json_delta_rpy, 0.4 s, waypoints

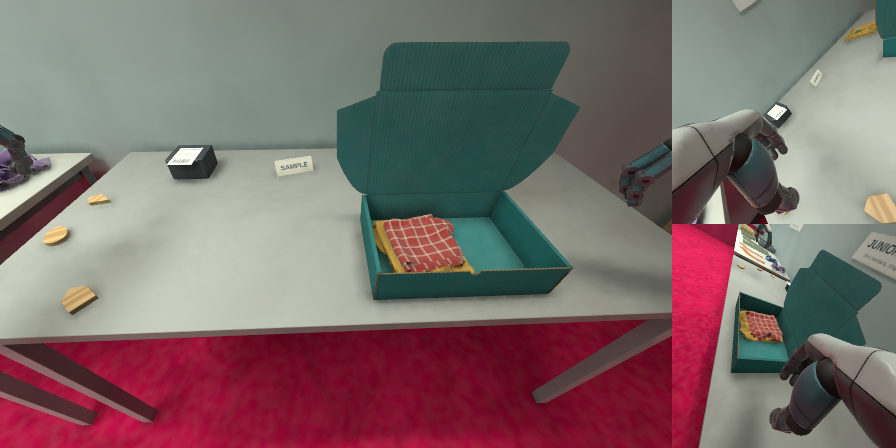R 572 -625 205, 0 0 -100, 58 81 0, 50, tips 21 23 153, 30 93 155, 6 93 154. L 710 574 238, 1 1 -100, -90 43 -1, 59, tips 21 -18 153, 30 -98 155, 6 -98 155. Base. Head -5 42. Camera 248 -7 491, 74 -7 -67, -9 -100 0

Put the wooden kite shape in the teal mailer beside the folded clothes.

{"right": {"position": {"x": -6.4, "y": -8.1, "z": 0.7}, "thumb": {"thumb_x": -0.1, "thumb_y": 0.1, "thumb_z": 0.0}, "index": {"index_x": 0.0, "index_y": -0.1, "index_z": 0.0}}, "left": {"position": {"x": -0.6, "y": -0.3, "z": 0.5}, "thumb": {"thumb_x": 0.1, "thumb_y": 0.3, "thumb_z": 0.0}, "index": {"index_x": 0.0, "index_y": -0.6, "index_z": 0.0}, "middle": {"middle_x": 0.0, "middle_y": -0.3, "middle_z": 0.0}}, "base": {"forward": 4.9, "left": 7.5, "turn_left": 0.0}, "head": {"pan": -0.1, "tilt": -0.1}}
